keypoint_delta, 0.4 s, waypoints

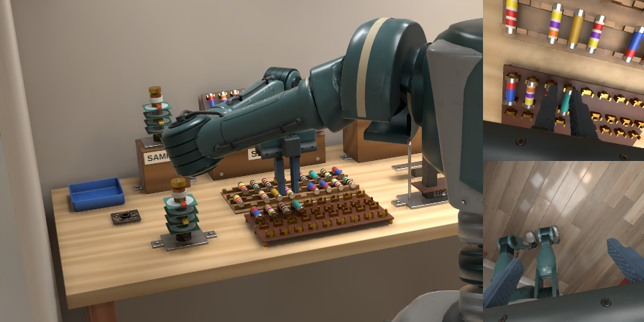R 755 360 1093, 0 100 0, 87 0 -49, 110. L 53 588 1473, 1 100 0, 96 -1 27, 17. Base. Camera 648, -2 34 94, 100 7 0

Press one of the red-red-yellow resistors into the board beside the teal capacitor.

R500500500 L409509615500499500500500500
